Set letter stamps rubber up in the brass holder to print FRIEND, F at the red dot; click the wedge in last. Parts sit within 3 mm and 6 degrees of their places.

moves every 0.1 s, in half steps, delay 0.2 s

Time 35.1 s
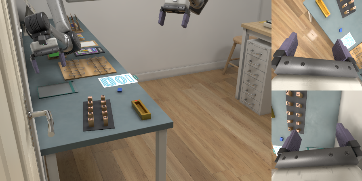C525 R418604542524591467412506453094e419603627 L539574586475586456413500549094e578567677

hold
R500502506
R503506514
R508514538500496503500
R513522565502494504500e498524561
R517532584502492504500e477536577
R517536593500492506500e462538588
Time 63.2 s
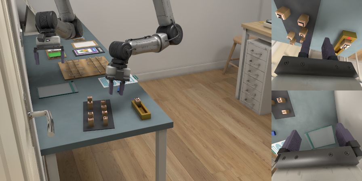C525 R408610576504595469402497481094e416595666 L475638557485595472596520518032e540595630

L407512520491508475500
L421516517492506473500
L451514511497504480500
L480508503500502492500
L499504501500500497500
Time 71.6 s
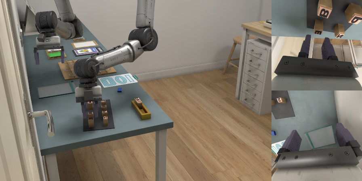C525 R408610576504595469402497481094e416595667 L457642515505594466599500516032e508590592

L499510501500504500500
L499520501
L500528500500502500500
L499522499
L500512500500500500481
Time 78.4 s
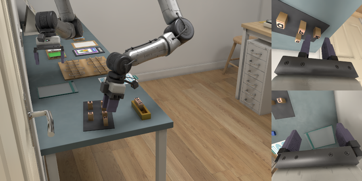C525 R408610576503595469402497481094e416595667 L472640524473595484539495408032e545581584

L497504500
hold
hold
hold
L499506501
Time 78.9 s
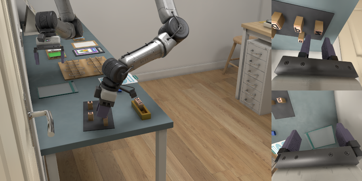C525 R408610576504595469402497481094e416595667 L466642521466594495515500401032e539579578

L499512501500502500500
L497520500
L500526500
L500522500
L500516500500500500481
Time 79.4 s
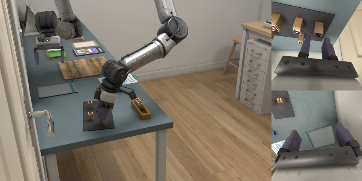C525 R408610576504595469402497481094e416595667 L466644521466594495514500401032e538579578

L500508500
hold
hold
L500502500
hold
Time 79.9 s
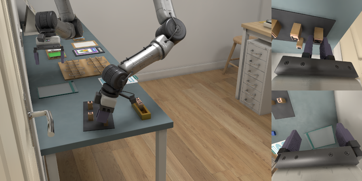C525 R408610576504595469402497481094e416595667 L466648521466594495514500401020e537580579

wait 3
L499488501
L500474500
L501452499500498500500
L506434500500492500500
L523444508497472494500
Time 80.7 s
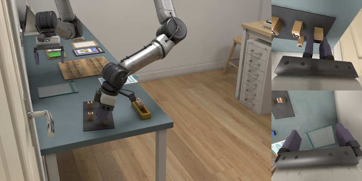C525 R408610576504595469402497481094e416595667 L466645521466594495514500401019e538580578

L544470517494448492500
L562490528491422492500
L576498533489404495500
L582500536490398499500
L583502537493398504500
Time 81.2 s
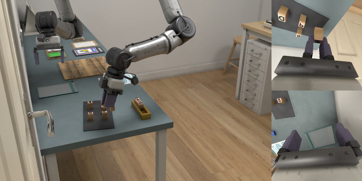C525 R408610576504595469402497481094e416595666 L475634524476595480550494414019e548581586

L583504537495398509500
L582508538499400510500
L575514537502410510500
L562518533503422508500
L540516521503450506500
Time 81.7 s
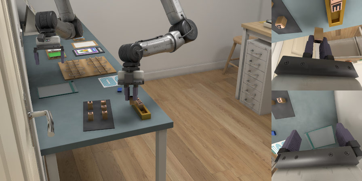C525 R408610576504595469402498481094e416595666 L495634533499593463598494483019e553588610

L517510511503476503500
hold
L500502500500498500500
hold
hold
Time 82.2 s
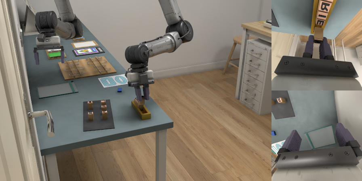C525 R408610576504595469402497481094e416595667 L507637539511594468595500532019e551591619

L500504500
L500510500500502500500
L500520500
L500528500
L499530501
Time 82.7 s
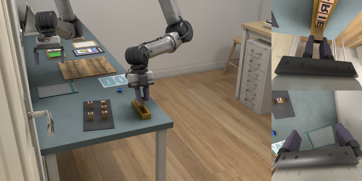C525 R408610576504595469402497481094e416595667 L507639539511594468595500532019e551591620

L500530503
L500522503
L497520503
L499508501
L499504501500500500513
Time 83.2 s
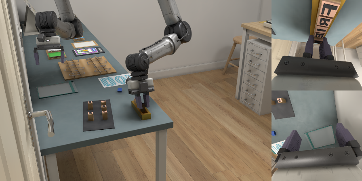C525 R408610576504595469402497481094e416595667 L507646540511594468595500532019e549592620

hold
hold
hold
L500500500
hold
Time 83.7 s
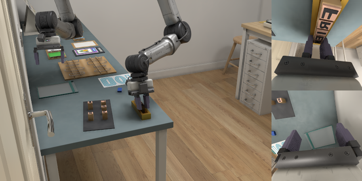C525 R408610576504595469402497481094e416595667 L507647540511594467595500532026e549592621

hold
hold
hold
L500490500
L500480500
L499468501
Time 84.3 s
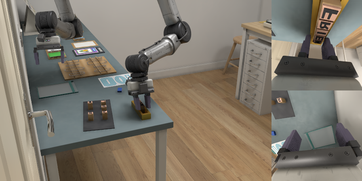C525 R408610576504595469402497481094e416595667 L507647540511594468595500532032e549592621

L493458502500502503500
L468468505498506514500
L439484509499510524500
L414494515501514525500
L399498517501516520500
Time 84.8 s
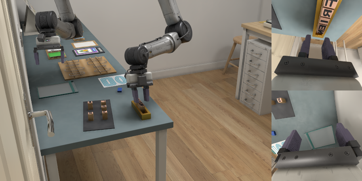C525 R408610576504595469402497481094e416595667 L504639540506594467595504530032e550592621

L393504520506514508500
L396508523511512497500
L406516521512510484500e425512466
L426522518513508477500
L454516511511504480500
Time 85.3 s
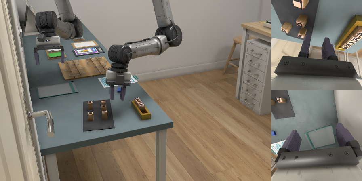C525 R408610576504595469402497481094e416595667 L480639545490595470597516519032e536596620

L480510506507502490500
L494504503503500497500
hold
L500500500
hold
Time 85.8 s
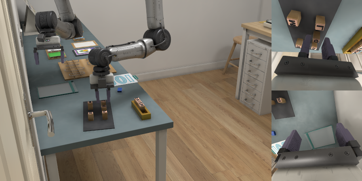C525 R408610576504595469402497481094e416595667 L466643549503598479599500515032e524597614

hold
hold
L501504499500502500500
L503512497
L503522497
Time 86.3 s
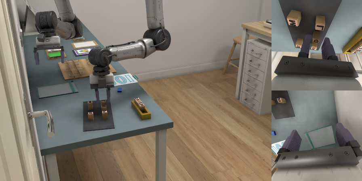C525 R408610576504595469402497481094e416595667 L466643549503598479599500515032e524597614

L501526499500502500500
L500522500
L500514500500500500481
L500508500
hold
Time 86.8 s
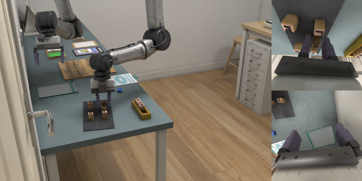C525 R408610576504595469402497481094e416595667 L466647548503598479599500513032e524597614

hold
hold
hold
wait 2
L500490500
L500478500
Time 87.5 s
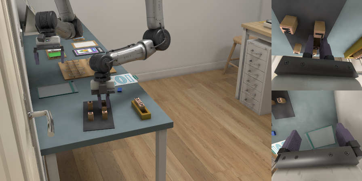C525 R408610576504595469402497481094e416595667 L466649548503598479599500513019e524597614

L500456500
L503440500499504499500
L510446495497518497500
L518462492496536496500
L529480486490560490500
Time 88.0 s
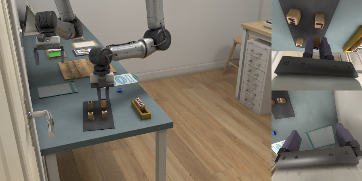C525 R408610576504595469402497481094e416595667 L466640548502598479599500512019e525597614

L538492483483580486500e592472463
L545498482480588484500e601462460
L548500482480590481500e595456460
L545500484487590479500e585450456
L543500486494588475500
